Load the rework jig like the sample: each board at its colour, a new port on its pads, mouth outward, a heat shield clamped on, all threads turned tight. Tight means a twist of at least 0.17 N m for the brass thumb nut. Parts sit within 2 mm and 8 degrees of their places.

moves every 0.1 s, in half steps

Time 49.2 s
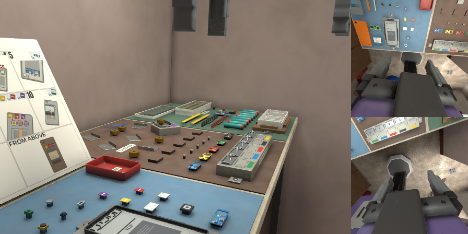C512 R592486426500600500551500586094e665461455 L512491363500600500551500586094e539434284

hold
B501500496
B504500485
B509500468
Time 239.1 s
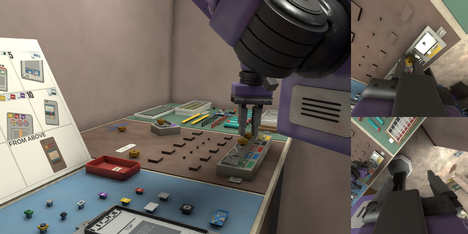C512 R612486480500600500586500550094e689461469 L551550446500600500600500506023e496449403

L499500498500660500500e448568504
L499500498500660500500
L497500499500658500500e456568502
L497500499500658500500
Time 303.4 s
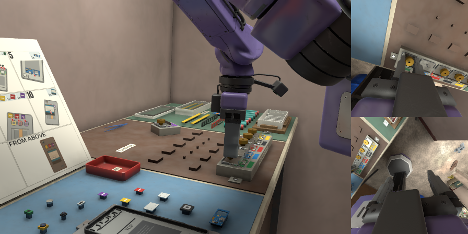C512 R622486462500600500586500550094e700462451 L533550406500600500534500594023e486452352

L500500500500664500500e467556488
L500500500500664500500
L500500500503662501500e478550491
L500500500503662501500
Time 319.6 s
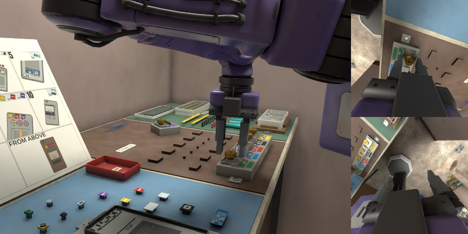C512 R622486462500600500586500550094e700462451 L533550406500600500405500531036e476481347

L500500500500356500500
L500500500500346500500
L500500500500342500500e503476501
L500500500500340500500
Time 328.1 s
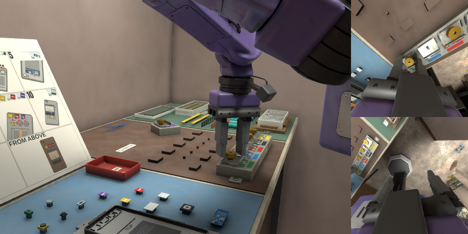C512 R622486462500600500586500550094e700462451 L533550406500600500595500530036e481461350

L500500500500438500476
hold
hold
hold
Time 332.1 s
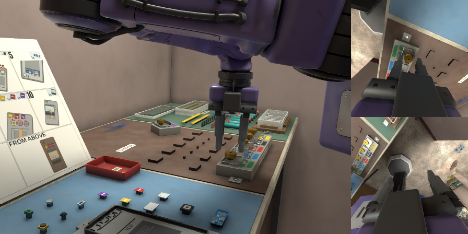C512 R622486462500600500586500550094e700461451 L532546407500600501402500522036e475480346

L428480525500414500500
L407490533500396500500
L397496536499382498500
L397498536500374500500e502498477
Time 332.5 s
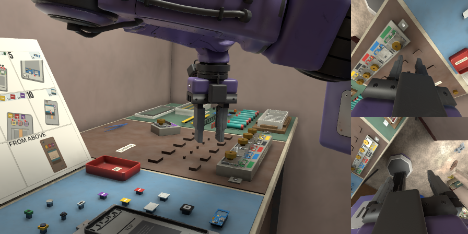C512 R622486462500600500586500550094e700461451 L520544411500600500404501471036e475479341

L402500536500370500500e501498484
L409500532498370501500e500498491
L412500531498370501500e501494502
L414500530500368500500e502492504
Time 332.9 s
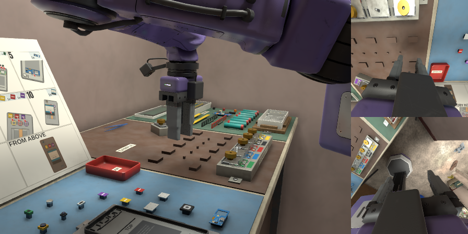C512 R622486462500600500586500550094e700461451 L505544417501600500447500415036e476478339

L417500531500368500500e502490508
L419500530500368500500e502488508
L420498529500368500500e503486514
L419500530500368500500e503486519
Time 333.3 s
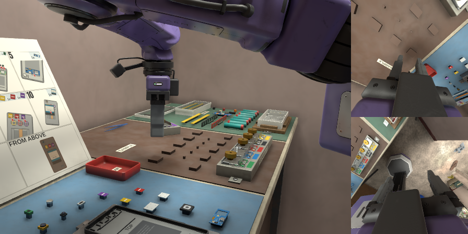C512 R622486462500600500586500550094e700462451 L492544422501600500517500401036e476476340

L420500529498368501500e503486519
L419500530500370500500
L418500528498370501500
L416498529500368500500
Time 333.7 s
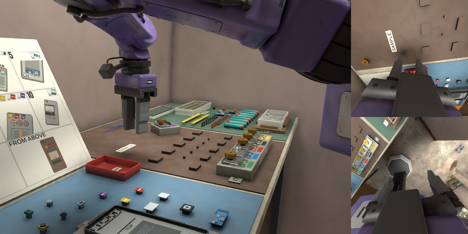C512 R622486462500600500586500550094e700462451 L479544426501600500578499437036e476474344

L415498532501368502500e506484535
L412498533501368502500e507486541
L409500532500368500500e509488549
L402500536500368500500e512490559
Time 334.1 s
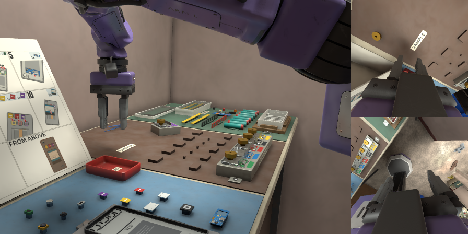C512 R622486462500600500586500550094e700461451 L467544431500600500600500496036e478471350

L395500537500368500500e515496569
L392500539500376500500e518504576
L396504539501390502500e520514580
L413516532501416502500e517526574
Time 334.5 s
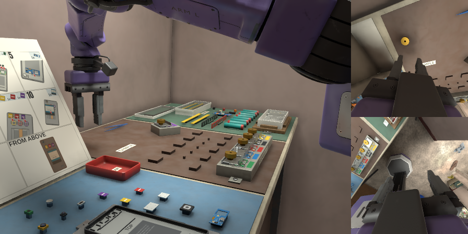C512 R622486462500600500586500550094e700462451 L449544437501600500573499568036e480471362

L439536522501446502500
L464548514501472502500
L483548506
L494538501
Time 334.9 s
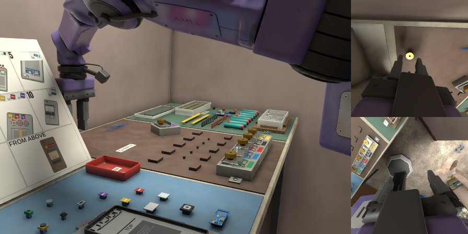C512 R622486462500600500586500550094e700461451 L441550440500600500555500584036e482476370

L498526501
L500514500
L500508500
hold
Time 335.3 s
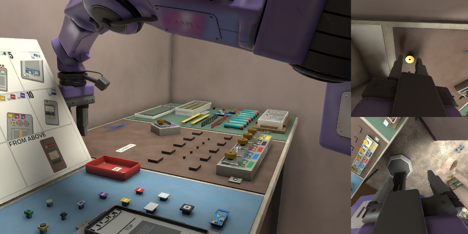C512 R622486462500600500586500550094e700461451 L440554441500600501555500584036e482478370

hold
hold
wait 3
L502508499500498500500
L502514499500496500500
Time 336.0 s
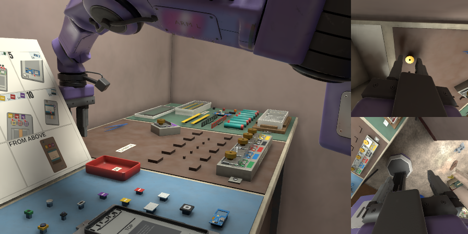C512 R622486462500600500586500550094e700461451 L440554441500600501555500584036e482478370

L504520498499494498500
L503518501499494498500
L503514501500494500500
hold
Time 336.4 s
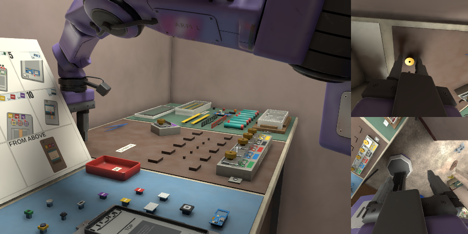C512 R622486462500600500586500550094e700461451 L441557441500600500552500586036e482479371

L502506499
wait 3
L500500500500500500476
hold
hold
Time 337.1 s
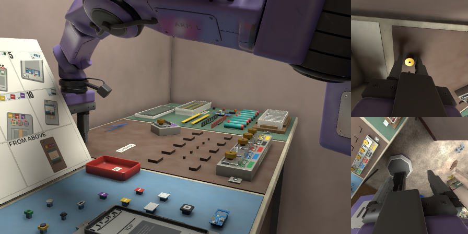C512 R622486462500600500586500550094e700461451 L441558440500600500551500586036e482479371

hold
hold
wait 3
L500498500
L500486500
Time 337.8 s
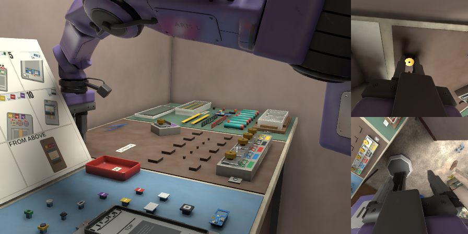C512 R622486462500600500586500550094e700461451 L441558440500600500551500586023e482479371

L500470500500498500500
L502444499500494500500
L508424498500488500500
L528426493499484498500e497460472
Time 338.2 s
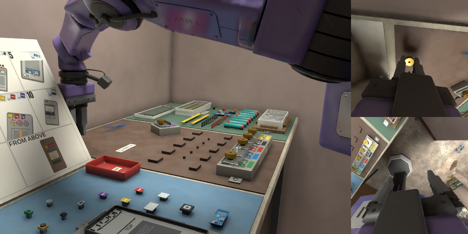C512 R622486462500600500586500550094e700461451 L441551440500600501549500587023e482475370

L553440489499482498500
L587464481499478498500
L614480476500474500500
L636492472500468500500
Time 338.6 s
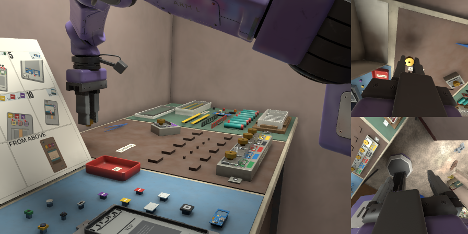C512 R622486462500600500586500550094e700462451 L452543438500600501539500592023e481468362

L646498469499466498500e503452449
L649500467499462498500e508456458
L649500467499462498500e511460468
L649500467499460498500e516456478
